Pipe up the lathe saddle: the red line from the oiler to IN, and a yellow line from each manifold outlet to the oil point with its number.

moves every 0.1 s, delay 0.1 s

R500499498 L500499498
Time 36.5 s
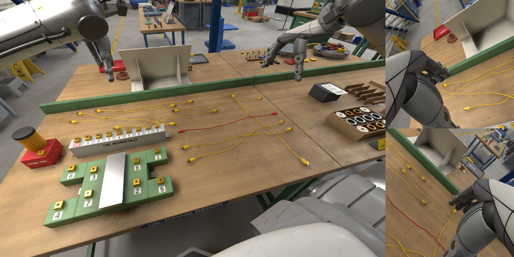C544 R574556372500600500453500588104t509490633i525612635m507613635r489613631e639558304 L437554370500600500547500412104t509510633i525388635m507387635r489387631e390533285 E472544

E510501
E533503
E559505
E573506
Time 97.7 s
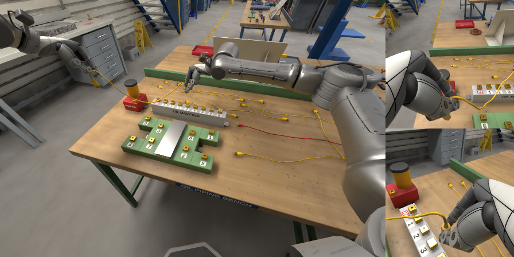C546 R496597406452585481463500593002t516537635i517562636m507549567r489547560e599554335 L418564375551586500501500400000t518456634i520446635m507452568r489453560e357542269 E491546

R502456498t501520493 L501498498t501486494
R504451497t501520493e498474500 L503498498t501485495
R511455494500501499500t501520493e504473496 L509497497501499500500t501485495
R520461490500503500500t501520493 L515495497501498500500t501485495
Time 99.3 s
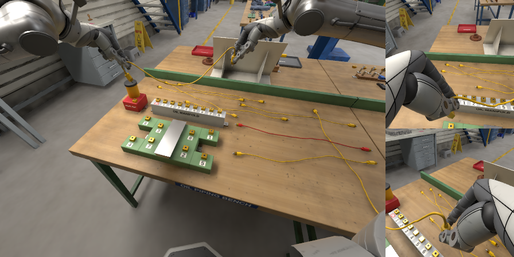C546 R540555385448585493485499599001t516538635i517562636m507549567r489547560e634529303 L450554371551586508515500401000t517456634i519446635m507452568r489453560e365538283 E491546

R500499499499500499500t501521492i503479491r500501499 L500500499t501484494
Rt501519493i503481492 Lt501484494i500517493
Rt501519493 L500499498t501484494i496514493m500501501
Rt501520494m500500501r500499500 Lt501484494i497515493
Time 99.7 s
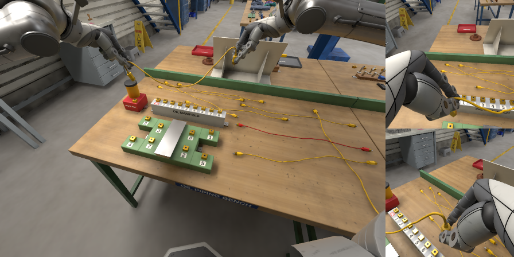C546 R540555385449586492485500599002t516537635i517562636m507549567r489548559e635528303 L450555371551586508515500401000t518456634i522447635m507451567r489453559e365538283 E491546

Rt501520494 Lt502483494i499517492r500500501
R499499499t501520493 L499499499t501484494i495514493
R498499499t501520493 L498499499t502484494i498516493
R498499499t501520493i503482493 Lt502483494
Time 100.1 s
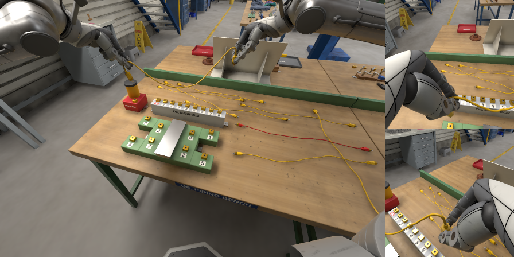C546 R540555385449586492484500599002t516537635i518562636m507549568r489547559e635528303 L450555371551586508515500401000t517456634i522447635m507452568r489453560e365538283 E491546

Rt501520493 Lt502483493
Rt501520493r500500501 Lt502481493i503518492
Rt502520493 L500499498t502481493
Rt502520493 Lt502481493
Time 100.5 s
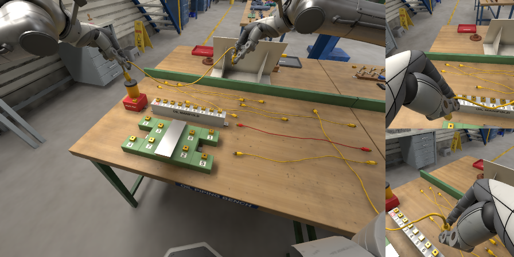C546 R540555385449586492484500599002t516537635i518562636m507549568r489547560e634528303 L450555371551586508515500401000t517457634i519447635m507452568r489453560e365538283 E491546

Rt502520493 Lt502481493
Rt502520493 Lt502481493i501518492
Rt502520493 Lt502481493
Rt502520493 Lt502481493 B499499499
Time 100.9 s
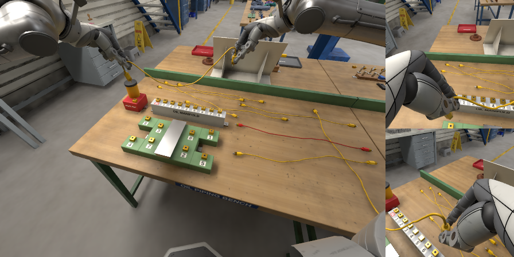C546 R540555385449586492484500599002t516537635i518562636m507549568r489547560e634528303 L450555371551586508515500401000t517456634i519446635m507452568r489453560e365538283 E491546

Rt502520493 Lt502481493 B493495494
Rt502520493 Lt502481493 B485488485
Rt502520493 Lt502481493 B476481476
R506497495501500501500t502520493 Lt502481493 B467475468
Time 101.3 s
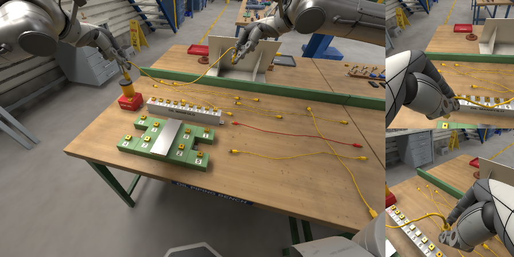C546 R540555384450586491484501599002t516537635i518562636m507549568r489547560e634528304 L450555370551586508515500401000t517457635i518447635m507452568r489453560e365538281 E491546

Rt502520493 Lt502481493 B460471462
Rt502520493 Lt502481493 B454467456
Rt502520493 Lt502481493 B450464452
Rt502520493 Lt502481493 B447462449
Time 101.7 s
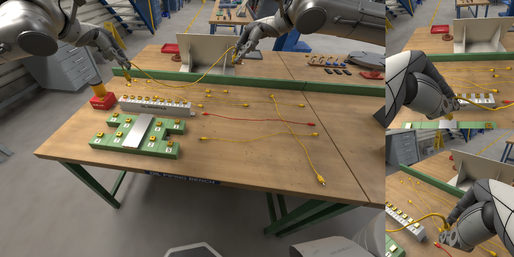C546 R540555384449586492484500599002t516537635i518562636m507549568r489547560e631528307 L450555370551586508515500401000t517457635i518447635m507452568r489453560e361538281 E491546

Rt502520493 Lt502481493 B446461448
Rt502520493 Lt502481493 B447462448
Rt502520493 Lt502481493 B450463451
Rt502520493 Lt502481493 B454466455
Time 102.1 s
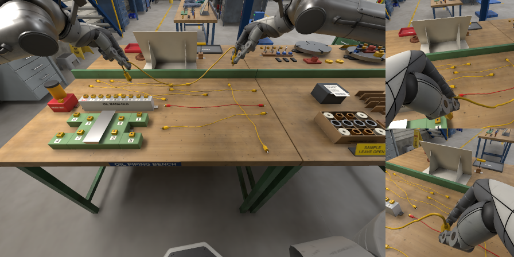C546 R539555385449585492484500599002t516537635i518562636m507549568r489547560e630528308 L450554371550586508515500401000t517457635i518447635m507452568r489453560e360538282 E491546

Rt503520493 Lt502481493 B459470461
Rt503520493 Lt502481493 B466476467
Rt503520493 Lt502481493 B475481475
Rt503520493 Lt502481493 B483487483
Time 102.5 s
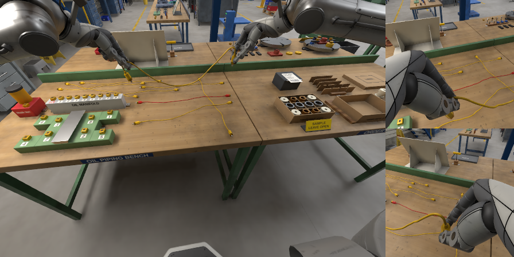C545 R539555385449585492484500599002t516537635i518562636m507549568r489547560e631529307 L449554371550586508515500401000t517457635i518447635m507452568r489453560e362538283 E491546

L497500501500500499500t502481493
Lt502481493
Lt502481493
Lt502481493
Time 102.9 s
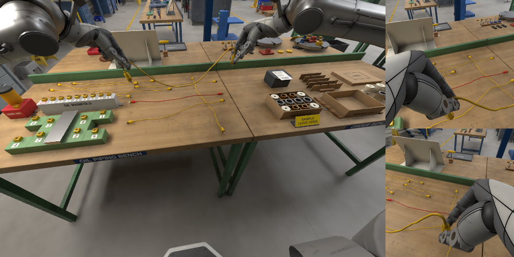C546 R539555385449586492484500599002t516537635i518562636m507549568r489547560e634529304 L449555371551586508516500401000t517457635i518447635m507452568r489453560e365538283 E491546

Lt502481493
Lt502481493
Lt502481493
Lt502481493
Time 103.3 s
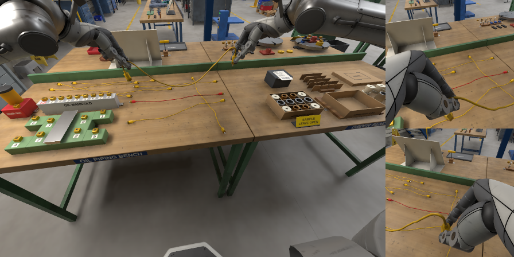C546 R540555385449586492484500599002t516537635i518562636m507549568r489547560e634528303 L450554371551586508515500401000t517457635i518447635m507452568r489453560e364538283 E491546

Lt502481493
Lt502481493
Lt502481493
Lt502481493
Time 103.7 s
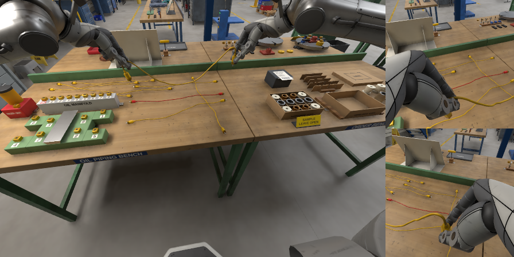C546 R540555385449586492484500599002t516537635i518562636m507549568r489547560e635528303 L450554371551586508515500401000t517457635i518447635m507452568r489453560e365538282 E491546

Lt502481493
Lt502481493
Lt502481493
Lt502481493
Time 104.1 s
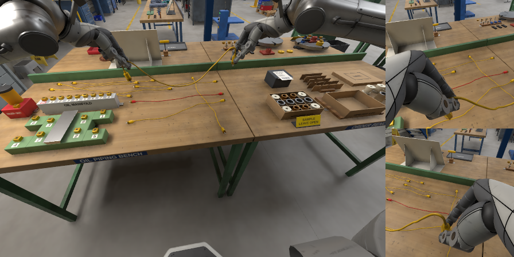C546 R540555385449586492484500599002t516537635i518562636m507549568r489547560e634528303 L450554371551586508515500401000t517457635i518447635m507452568r489453560e365538282 E491546

Lt502481493
Lt502481493
Lt502481493
R500502499 L499505499t502481493
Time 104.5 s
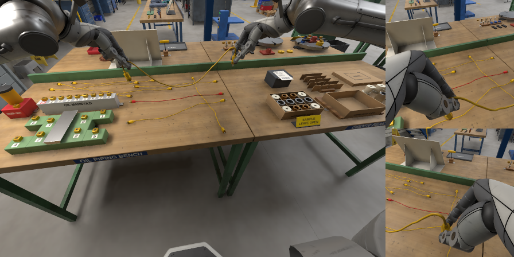C546 R540555385449586492484500599002t516537635i518562636m507549568r489547560e634528303 L450554371551586508515500401000t517457635i518447635m507452568r489453560e365538282 E491546

R500506499 L499512499t502481493
R501513499 L498526498t502481493
R502520499 L497540498t502481493
R502524499 L496548498t502481493
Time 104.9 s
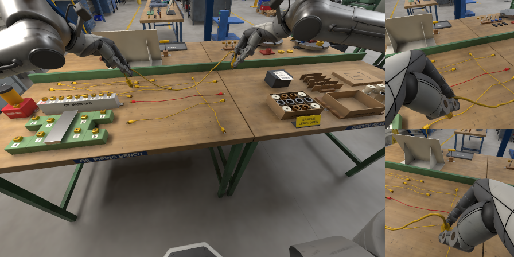C546 R540559385449586492484500599002t516537635i518562636m507549568r489547560e635530303 L449563371551586508515500401000t517457635i518447635m507452568r489453560e364542282 E491546

R502527499 L497552498t502481493
R502527499 L497552498t502481493
R503527499 L496553498t502481493e498531495
R503527499 L496553498t502481493e499530495
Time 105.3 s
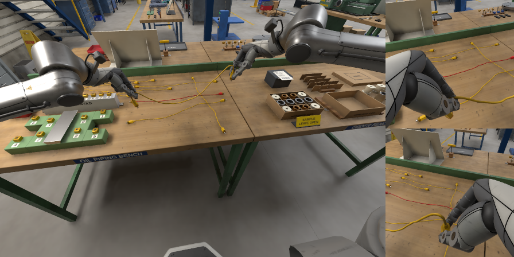C546 R541571385449586492484500599002t516537635i518562636m507549568r489547560e636534302 L448585370551586508515500401000t517457635i518447635m507452568r489453560e362555280 E491546

R502527499 L497553498t502481493e501532496
R502527499 L497553498t502481493e503535496
R503527499 L498553498t502481493e504535495
R502522499 L501546499t502481493
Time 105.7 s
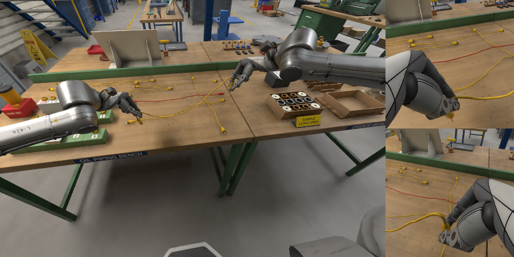C546 R542583385449586492484500599002t516537635i518562636m507549568r489547560e638539302 L447609370551586508515500401000t517457635i518447635m507452568r489453560e362568277 E491546

R501515499 L504537500t502481493
R501508499 L509525500t502481493
R501503499t505521493 L513518500t502481493
L515514501t502481493
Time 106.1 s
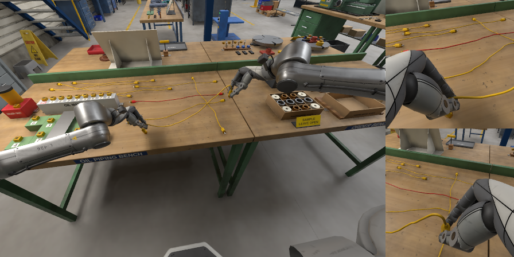C546 R543590385449586492484500599002t516537635i518562636m507549568r489547560e638542302 L450624371551586508515500401000t517457635i518447635m507452568r489453560e364580276 E491546

L515513502t502481493
L514512501t503477491i504522490
L513510501t503474489i505525488
L509507500t504469486i506529485
